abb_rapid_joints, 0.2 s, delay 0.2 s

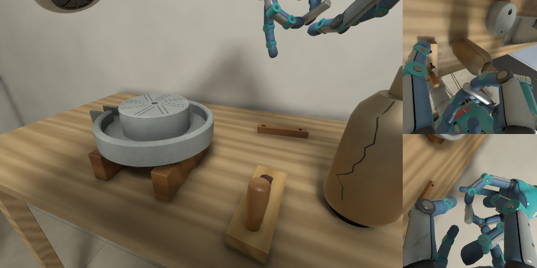R joints 63 26 -42 112 38 -68 64, 513 42 294, 62 64 -46, 63 -5 78, 56, tips 0 -34 123, 35 0 123, 0 35 123, -35 0 123. L joints 78 33 -42 68 -76 92 14, 528 60 271, -17 -58 -80, 82 -53 21, 7, tips 0 10 110, 76 0 122, 0 -10 110, -80 0 120. Torso joints 441. Base. Head 28 28. Camera 158 43 262, 78 41 -47, 47 -88 0
T_ROB_R: MoveAbsJ [63.1,26.1,-41.9,111.9,37.9,-68.5,64.5], vmax, fine, tool0;
T_ROB_R: g_MoveTo 55.6;
T_ROB_R: Set_thumb [0.0,-34.4,123.4];
T_ROB_R: Set_index [34.6,0.0,123.4];
T_ROB_R: Set_middle [0.0,34.6,123.4];
T_ROB_R: Set_ring [-34.6,0.0,123.4];
T_ROB_L: MoveAbsJ [78.0,32.6,-42.4,67.7,-76.2,92.1,13.9], vmax, fine, tool0;
T_ROB_L: g_MoveTo 6.8;
T_ROB_L: Set_thumb [0.0,10.0,110.2];
T_ROB_L: Set_index [75.6,0.0,121.6];
T_ROB_L: Set_middle [0.0,-10.1,110.3];
T_ROB_L: Set_ring [-80.2,0.0,120.1];
Set_torso [440.9];
Set_base [0.0,0.0,0.0];
Set_head [27.9,27.9];

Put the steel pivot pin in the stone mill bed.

T_ROB_R: g_MoveTo 38.2;
T_ROB_R: Set_thumb [0.0,-25.0,123.4];
T_ROB_R: Set_index [26.0,0.0,123.4];
T_ROB_R: Set_middle [0.0,25.3,123.4];
T_ROB_R: Set_ring [-26.0,0.0,123.4];
T_ROB_L: g_MoveTo 0.0;
T_ROB_L: Set_thumb [0.0,3.8,105.6];
T_ROB_L: Set_index [75.7,0.0,121.5];
T_ROB_L: Set_middle [0.0,-0.5,103.5];
T_ROB_L: Set_ring [-79.9,0.0,120.3];
Set_head [27.8,27.9];
